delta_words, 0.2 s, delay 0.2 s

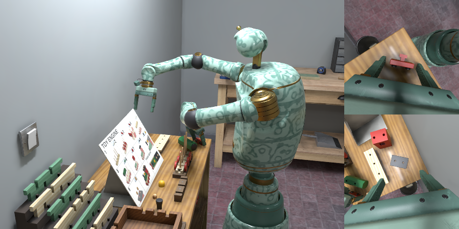R -153 668 1876, -14 94 -31, -90 1 43, 94. L 153 824 1798, 30 94 18, 54 0 -84, 82. Base. Camera 843, 0 35 94, 100 -1 0

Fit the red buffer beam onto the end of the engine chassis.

R right 0 L down 3 tipaway 0 close 40 B500500500
